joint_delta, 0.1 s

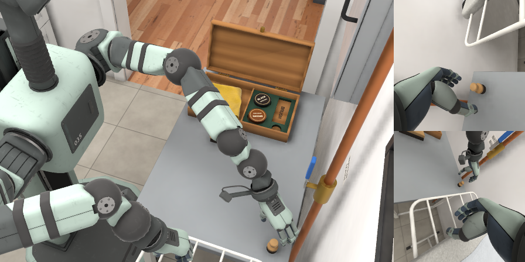R joints 149 49 46 113 57 -22 -54, 459 -235 174, -18 -10 -98, 86 47 -21, 30, tips 13 18 105, 17 61 106, 3 61 105, -11 61 102. L joints 111 -8 47 52 31 -15 -47, 666 -58 79, 11 7 -99, -82 57 -5, 64, tips 13 -1 104, 18 -77 105, 4 -78 105, -10 -78 102. Torso joints 590. Base. Camera 632 -554 1049, -20 59 -78, 94 34 1

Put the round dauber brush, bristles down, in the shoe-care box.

R500499501500500500501501t500500500i500501499m500500500r500500500 L479458487431500479500501t500500500i500500500m500500500r500500500 B500500500
